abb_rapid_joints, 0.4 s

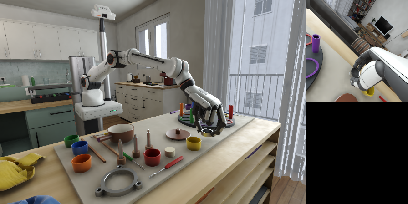R joints -16 61 44 -10 44 -13, 893 257 62, 0 0 -100, 96 29 0, 39, tips 21 36 176, 33 97 178, 9 97 178, -14 60 80, -31 59 72. Torso joints 511. Base. Camera 1275 -280 315, -81 56 -20, 57 82 -3
MoveAbsJ [-15.5,60.7,43.9,-10.3,44.2,-13.4], vmax, fine, tool0;
g_MoveTo 39.5;
Set_thumb [21.5,36.3,176.3];
Set_index [33.4,97.4,178.0];
Set_middle [8.9,96.9,177.6];
Set_ring [-14.4,60.1,79.7];
Set_little [-31.1,59.1,72.3];
Set_torso [511.1];
Set_base [0.0,0.0,0.0];

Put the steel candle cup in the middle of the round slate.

MoveAbsJ [-19.8,53.1,52.3,-4.3,44.3,-23.9], vmax, fine, tool0;
g_MoveTo 24.7;
Set_thumb [22.3,47.1,174.1];
Set_index [32.6,90.9,176.8];
Set_middle [8.8,91.4,175.6];
Set_ring [-14.7,60.5,79.4];
Set_little [-30.5,59.1,72.2];
